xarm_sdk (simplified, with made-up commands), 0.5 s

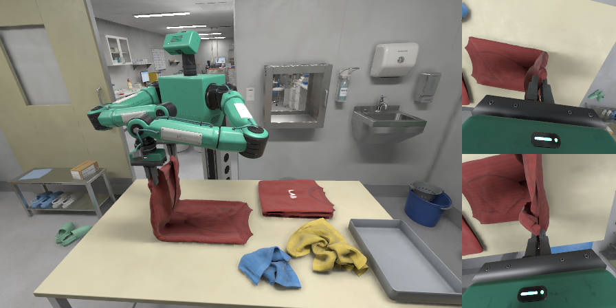R 388 150 275, 1 1 -100, 47 -88 0, 5. L 572 241 278, 1 -1 -100, 47 -88 1, 7. Base. Camera 967 843 679, -76 -50 -42, -53 84 -4
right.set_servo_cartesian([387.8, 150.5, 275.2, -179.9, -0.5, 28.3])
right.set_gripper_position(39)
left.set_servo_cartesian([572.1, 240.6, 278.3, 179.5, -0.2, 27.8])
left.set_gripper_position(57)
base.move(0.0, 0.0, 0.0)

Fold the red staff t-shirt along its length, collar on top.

right.set_servo_cartesian([396.3, 132.8, 275.1, -179.9, -0.4, 27.8])
right.set_gripper_position(20)
left.set_servo_cartesian([581.4, 222.2, 277.9, 179.5, -0.1, 27.3])
left.set_gripper_position(61)
base.move(-6.4, 13.9, 0.4)
